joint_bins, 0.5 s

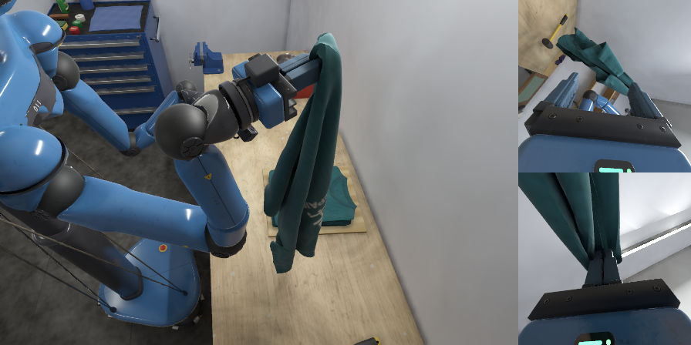R joints 30 71 122 38 -90 8, 575 -343 1743, 97 15 17, -15 99 0, 7. L joints 1 9 125 73 -76 -105, 515 14 1295, 39 -92 -4, 46 15 88, 90. Torso joints 804. Base. Camera 347 -662 1991, 23 54 -81, 93 -36 3

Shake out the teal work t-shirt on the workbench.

149 110 119 187 153 113 16 117 128 117 127 132 168 231 128 128 128 128
